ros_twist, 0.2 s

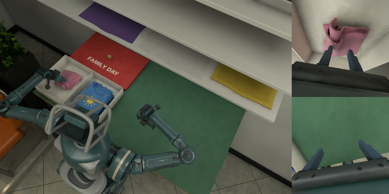R 343 -173 179, 9 3 -100, -8 -100 -3, 101. L 341 528 87, 46 1 -89, -1 100 0, 42. Base. Camera -132 -388 1420, 44 22 -87, 53 -85 5

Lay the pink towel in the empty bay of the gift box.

right_twist: {linear: {x: 0.000, y: 0.000, z: 0.000}, angular: {x: 0.00, y: 0.00, z: 0.00}}
right_gripper: {position: 0.101}
left_twist: {linear: {x: -0.002, y: 0.008, z: 0.051}, angular: {x: 0.09, y: 0.12, z: -0.16}}
left_gripper: {position: 0.042}
cmd_vel: {linear: {x: 0.000, y: 0.000}, angular: {z: 0.00}}
